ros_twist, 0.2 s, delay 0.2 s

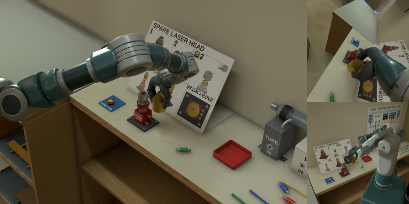R 446 -482 161, 0 0 -100, 59 80 0, 38, tips 15 20 124, 24 74 126, 6 73 125, -10 43 56, -22 42 51. Base. Camera -966 -790 1222, 78 18 -59, 24 -97 1

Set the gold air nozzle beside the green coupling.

twist: {linear: {x: -0.019, y: -0.028, z: -0.221}, angular: {x: -0.02, y: 0.02, z: -0.38}}
gripper: {position: 0.023}
thumb: {thumb_x: 0.000, thumb_y: 0.000, thumb_z: 0.000}
index: {index_x: 0.000, index_y: 0.000, index_z: 0.000}
middle: {middle_x: 0.000, middle_y: 0.000, middle_z: 0.000}
ring: {ring_x: 0.000, ring_y: 0.000, ring_z: 0.000}
little: {little_x: 0.000, little_y: 0.000, little_z: 0.000}
cmd_vel: {linear: {x: 0.000, y: 0.000}, angular: {z: 0.00}}
